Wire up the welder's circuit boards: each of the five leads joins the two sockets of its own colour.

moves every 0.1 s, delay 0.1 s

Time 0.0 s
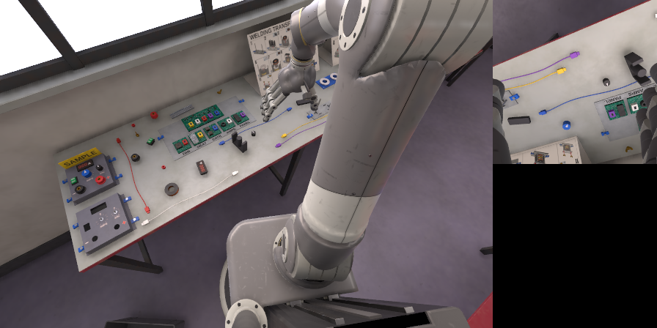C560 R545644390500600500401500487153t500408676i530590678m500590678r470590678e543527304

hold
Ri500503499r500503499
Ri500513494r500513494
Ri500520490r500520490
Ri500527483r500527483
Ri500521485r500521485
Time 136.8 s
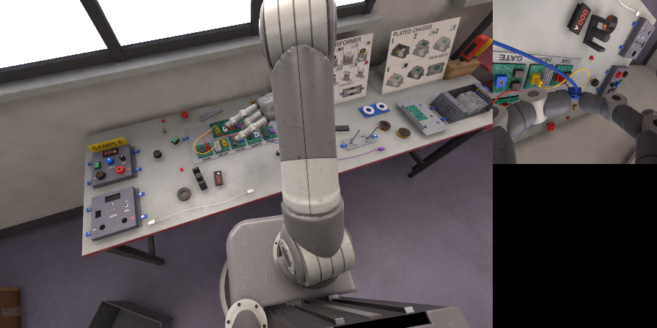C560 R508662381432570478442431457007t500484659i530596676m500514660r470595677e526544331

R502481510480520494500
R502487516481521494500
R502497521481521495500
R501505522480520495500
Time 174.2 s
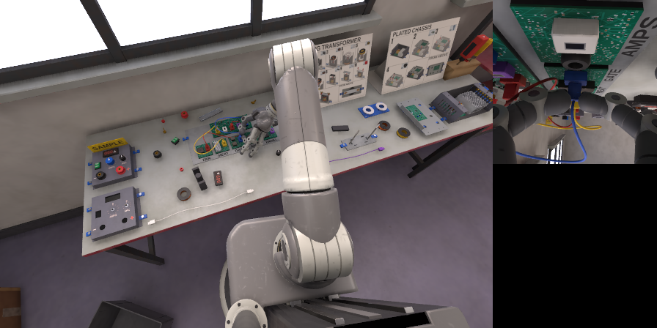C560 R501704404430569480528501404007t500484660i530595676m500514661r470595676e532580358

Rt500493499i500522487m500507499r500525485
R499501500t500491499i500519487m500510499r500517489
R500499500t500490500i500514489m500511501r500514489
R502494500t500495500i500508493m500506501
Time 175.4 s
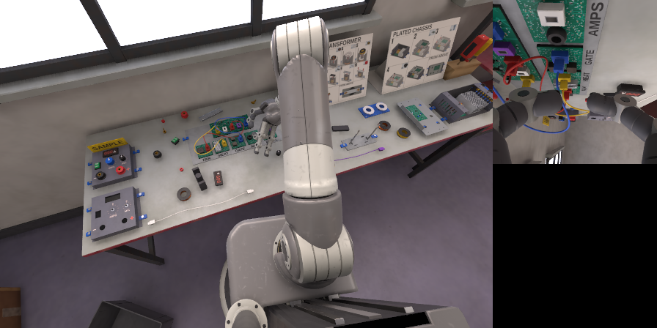C560 R513688398441579483528501404024t500475657i530625657m500522660r470625657e528559345

R504487472504499482500
R501490472504499482500
R499492473504499482500
R498494474505498482500
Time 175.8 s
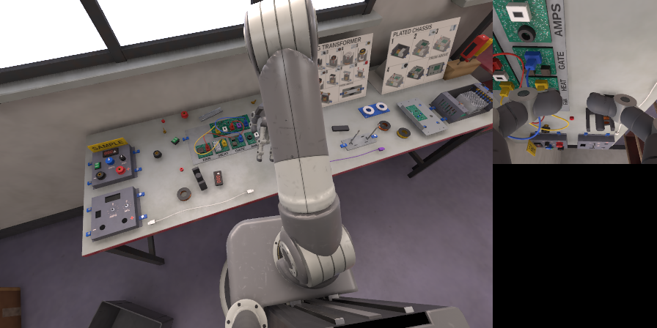C560 R515683386463592489529500404024t500475657i530625657m500522660r470625657e516545328

R497496474505498482500
R496497473504499481500
R495498474504500481500
R495500477505499483500
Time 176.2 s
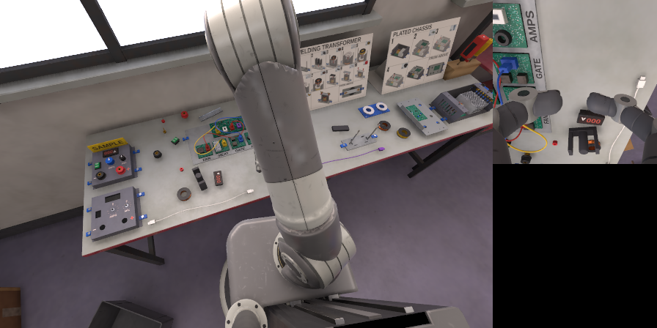C560 R515681374489599496530499405024t500475657i530625657m500522660r470625657e504538311

R495501478504499484500
R494502478504499484500
R493503478504499484500
R494504477504500484500e463512465
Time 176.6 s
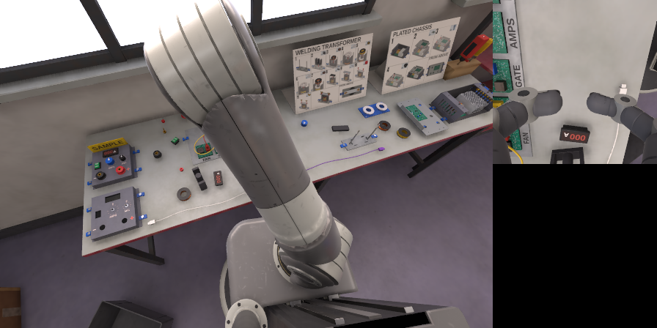C560 R513681364513599503531499405024t500475657i530625657m500522660r470625657e491539296

R494505476505500483500e460518461
R493506476505499483500e455525457
R492508474505499483500
R492511474505499482500
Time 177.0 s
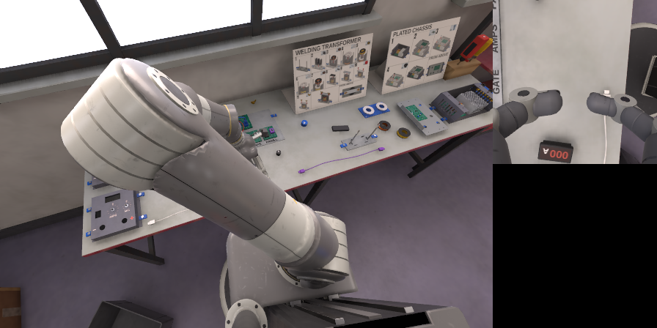C560 R511684354536593510531498405024t500475657i530625657m500522660r470625657e473550277

R492514473505499482500e458549448
R492518473505499483500
R492525475504499483500
R494530479503500486500
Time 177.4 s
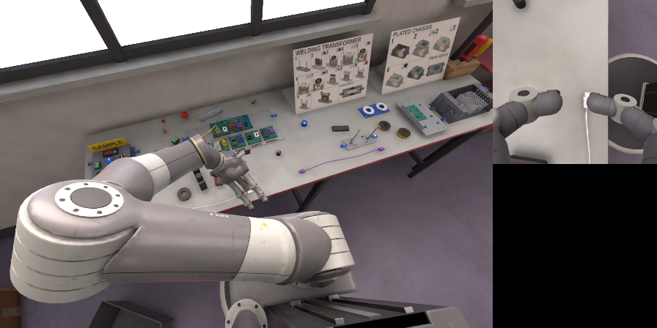C560 R508690342559578518532497405024t500475657i530625657m500522660r470625657e457572256

R497531486502500492500
R499528492
R500522497
R499514499
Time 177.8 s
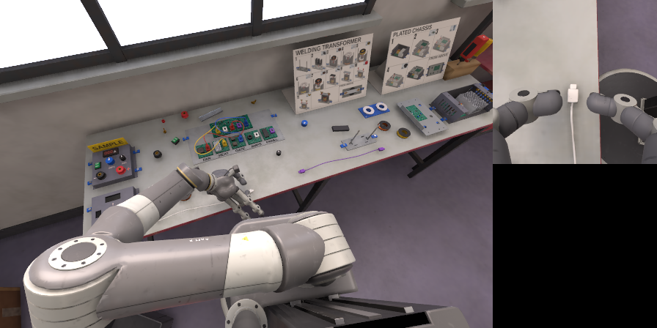C560 R507703337568571520532497405024t500475657i530625657m500522660r470625657e451586252

R499506500
hold
hold
R503505501t500501500m500499500
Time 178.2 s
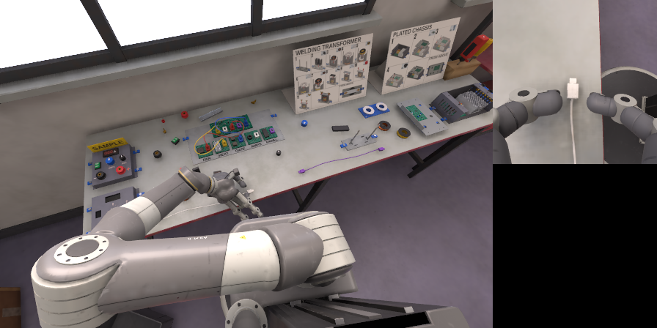C560 R506706337567571520532497405024t500475657i530625657m500522660r470625657e451587253

R505509502t500506498i500498502m500491496r500498502
R505511502500499500500t500503500i500499500m500497500r500499500
R504510501t500506498i500499501m500491497r500499501
R503508500t500513494i500496503m500481490r500496503
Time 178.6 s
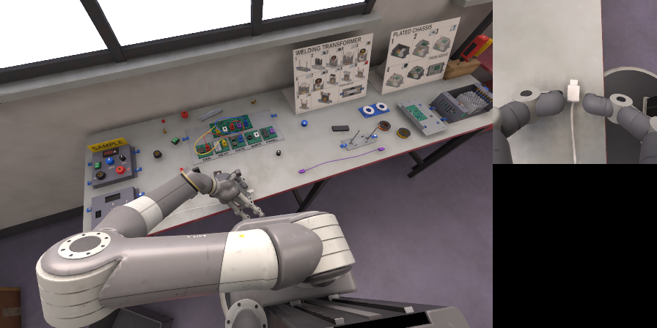C560 R508710337567571521533496406016t500479657i530622659m500518658r470622659e449591255

R501506500t500501500i500503498m500498500r500503498
Rt500497503i500503497m500508505r500503497
hold
Rm500509505
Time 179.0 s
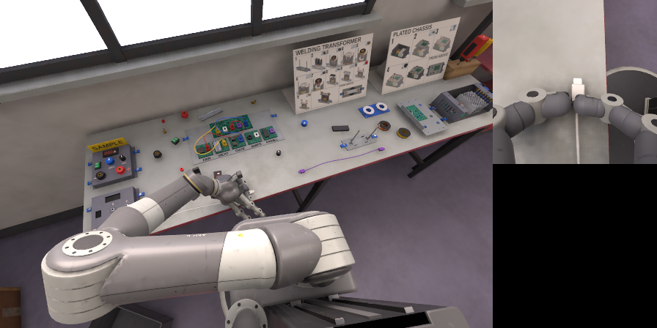C560 R509711337567571521533497406008t500482657i530623658m500513657r470623658e449592255

R500501500i500501499m500506503r500501499
Rt500502500m500501501
Rt500507500m500495500
Rt500506500
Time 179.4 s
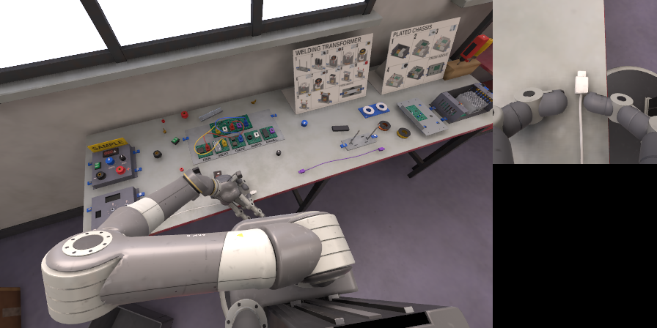C560 R508712337567571521533497406015t500481658i530624657m500519661r470624657e449592255

Rm500494499
Rt500503500m500494500
Rt500503500m500495500
Rt500504500m500495500
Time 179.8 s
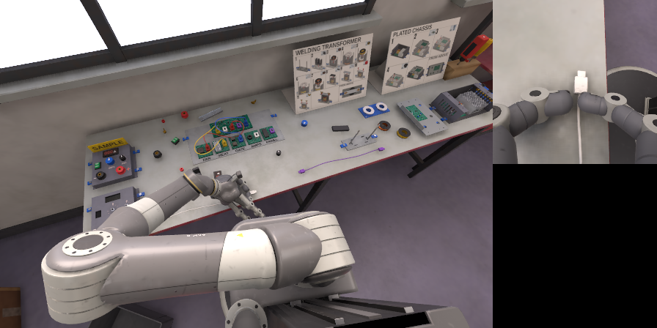C560 R508712337567571521533497406002t500486658i530625657m500511660r470625657e449592255

Rt500504500m500495500
Rt500504500m500494500
Rt500505499m500494499
Rt500506499
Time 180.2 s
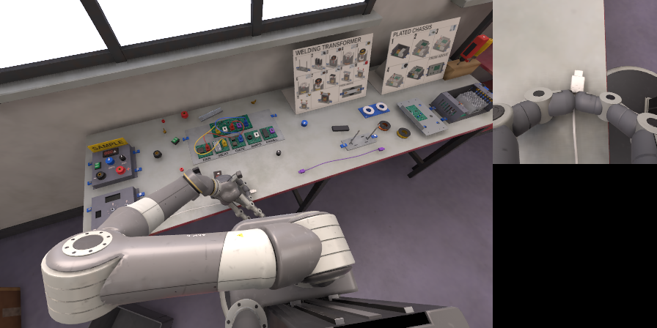C560 R508712337567571521533497406000t500489659i530625657m500508662r470625657e449592255

hold
Rt500505496i500498502m500490494r500498502
Rt500511491i500494505m500480486r500494505
Rt500517487i500493506m500471478r500493506
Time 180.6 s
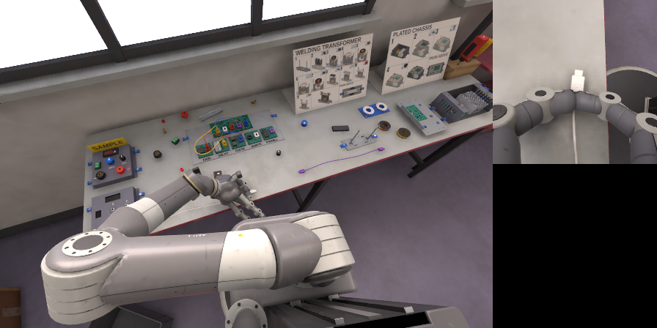C560 R508712337567571521533497406000t500490659i530622659m500508661r470622659e449592255

Rt500518486i500492506m500470477r500492506
Rt500518487i500492506r500492506
Ri500492505r500492505
Rt500514489i500497502m500475481r500497502
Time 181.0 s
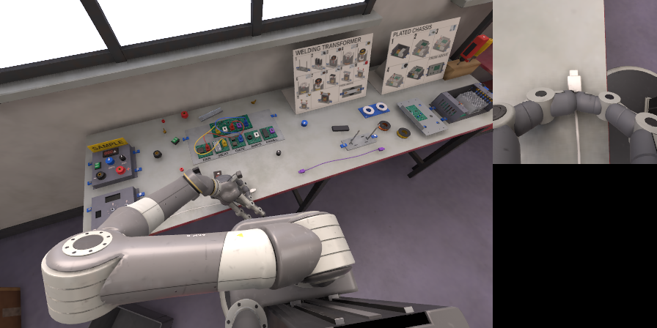C560 R508712337567571521533497406000t500491658i530613666m500508661r470613666e449592255

Rt500503495i500505497m500490491r500505497
Rt500491499i500510493m500506498r500510493
Rt500488500i500511491m500512500r500511491
Rt500488501m500514501
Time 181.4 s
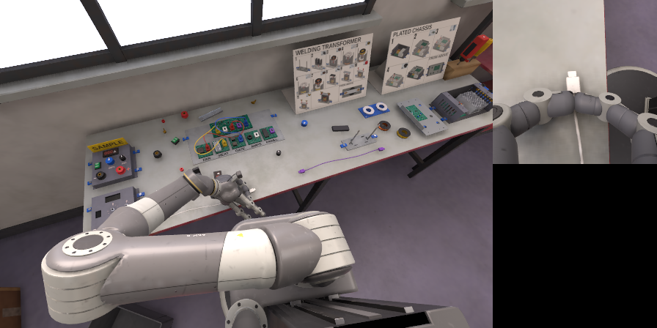C560 R508712337567571521533497406004t500485657i530620661m500512659r470620661e449592255

Rt500493501m500508501
Rt500498500
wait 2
R500499500
hold
